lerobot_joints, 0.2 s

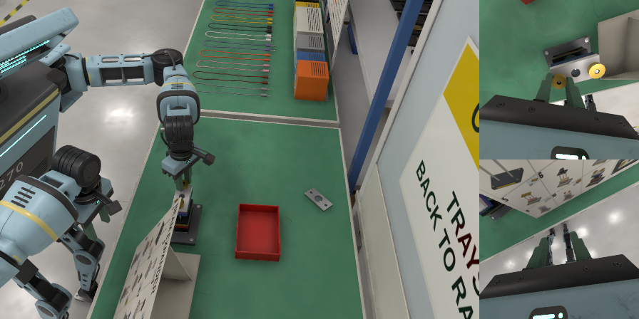R joints 118 32 -80 115 -80 99 85, 406 -107 246, 0 0 -100, -1 -100 0, 44. L joints 111 36 -87 100 -91 92 -132, 501 157 160, 0 -1 -100, -28 -96 1, 27. Torso joints 445. Base. Camera 874 -534 1041, -20 68 -71, 95 32 4
{"right_j1.pos": 118.4, "right_j2.pos": 32.4, "right_j3.pos": -80.5, "right_j4.pos": 115.2, "right_j5.pos": -79.5, "right_j6.pos": 99.2, "right_j7.pos": 84.9, "right_grip.pos": 40, "left_j1.pos": 110.6, "left_j2.pos": 35.7, "left_j3.pos": -86.9, "left_j4.pos": 99.8, "left_j5.pos": -90.6, "left_j6.pos": 91.9, "left_j7.pos": -132.3, "left_grip.pos": 24, "t1.pos": 445.2, "forward.pos": 0.0, "left.pos": 0.0, "turn_left.pos": 0.0}

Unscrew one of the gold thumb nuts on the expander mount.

{"right_j1.pos": 118.6, "right_j2.pos": 32.4, "right_j3.pos": -80.3, "right_j4.pos": 115.2, "right_j5.pos": -79.4, "right_j6.pos": 99.4, "right_j7.pos": 85.0, "right_grip.pos": 40, "left_j1.pos": 111.3, "left_j2.pos": 35.5, "left_j3.pos": -87.5, "left_j4.pos": 99.7, "left_j5.pos": -90.1, "left_j6.pos": 91.9, "left_j7.pos": -102.2, "left_grip.pos": 19, "t1.pos": 444.1, "forward.pos": 0.2, "left.pos": -0.2, "turn_left.pos": 0.0}
